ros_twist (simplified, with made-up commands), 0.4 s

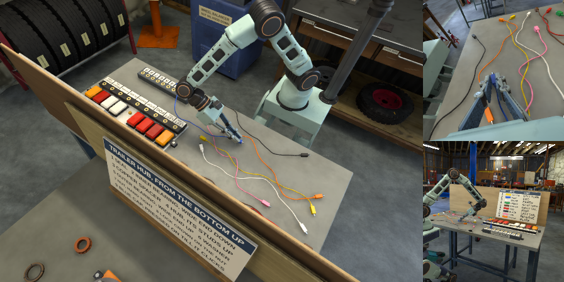R 376 -101 38, -13 77 -63, 99 17 1, 12. Base. Camera 941 139 836, -50 -31 -81, -56 83 3

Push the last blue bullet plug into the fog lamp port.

twist: {linear: {x: 0.012, y: -0.047, z: 0.141}, angular: {x: -0.34, y: -0.39, z: 0.32}}
gripper: {position: 0.000}
cmd_vel: {linear: {x: 0.000, y: 0.000}, angular: {z: 0.000}}
